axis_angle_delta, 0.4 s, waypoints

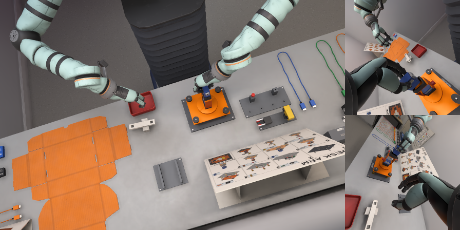R 426 -207 242, -1 0 -100, 54 84 0, 32, tips 13 17 105, 21 61 105, 5 62 105. L 448 43 227, -1 1 -100, 0 100 1, 15, tips 13 -25 104, 20 -53 105, 6 -52 105. Base. Camera 854 -46 1124, -36 -5 -93, 26 95 -15

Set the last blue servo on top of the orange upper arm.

right position: 0.0 -0.1 0.0; gripper: 3.2; thumb: 0.0 0.0 0.0; index: 0.0 -0.1 0.0; middle: 0.0 0.0 0.0
left position: -0.2 0.1 -0.3; rotation: -0.37 -0.63 -0.68 1.9; gripper: 0.0; thumb: 0.1 -1.6 -0.6; index: -0.1 0.7 -0.2; middle: -0.1 0.8 -0.4
base: 0.0 0.0 0.0
